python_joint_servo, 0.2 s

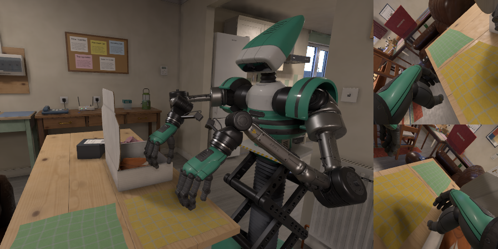R joints 92 31 -85 104 53 -73 61, 541 -3 920, 0 0 -100, 96 27 0, 40, tips 15 19 125, 21 75 125, 4 73 125, -13 74 122, -28 75 109. L joints 38 36 -16 113 33 -92 24, 547 235 915, 0 0 -100, -100 5 0, 33, tips 15 -23 125, 21 -71 126, 4 -71 126, -12 -72 122, -28 -74 109. Torso joints 220. Base. Camera 796 638 1205, -47 -86 -21, -88 47 3
right.servo_j([1.597, 0.547, -1.487, 1.813, 0.919, -1.272, 1.062])
right.gripper.move(0.040)
right.move_thumb(0.015, 0.019, 0.125)
right.move_index(0.021, 0.075, 0.125)
right.move_middle(0.004, 0.073, 0.125)
right.move_ring(-0.013, 0.074, 0.122)
right.move_little(-0.028, 0.075, 0.109)
left.servo_j([0.660, 0.632, -0.288, 1.974, 0.578, -1.599, 0.419])
left.gripper.move(0.033)
left.move_thumb(0.015, -0.023, 0.125)
left.move_index(0.021, -0.071, 0.126)
left.move_middle(0.004, -0.071, 0.126)
left.move_ring(-0.012, -0.072, 0.122)
left.move_little(-0.028, -0.074, 0.109)
torso.move(0.220)
base.move(0.000, 0.000, 0.000)

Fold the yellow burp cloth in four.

right.servo_j([1.577, 0.512, -1.533, 1.785, 0.842, -1.308, 1.215])
right.gripper.move(0.036)
right.move_thumb(0.015, 0.022, 0.125)
right.move_index(0.021, 0.071, 0.125)
right.move_middle(0.004, 0.071, 0.125)
right.move_ring(-0.013, 0.071, 0.122)
right.move_little(-0.028, 0.074, 0.109)
left.servo_j([0.627, 0.609, -0.325, 1.967, 0.515, -1.563, 0.460])
